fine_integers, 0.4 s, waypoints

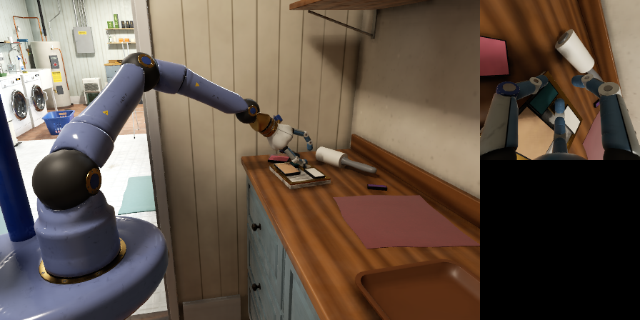R 740 193 53, 76 -12 -64, 16 -92 37, 45, tips 0 -31 147, 26 15 146, -27 15 147. Base. Camera 102 -636 409, 41 84 -34, 90 -44 -2
74048,19316,5278,25803,4431,11655,4457,0,-3063,14673,2559,1498,14643,-2666,1495,14653,0,0,0

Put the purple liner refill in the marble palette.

74856,17172,7738,25696,3588,11456,3966,0,-2663,14523,2250,1244,14537,-2332,1333,14557,3,-17,0
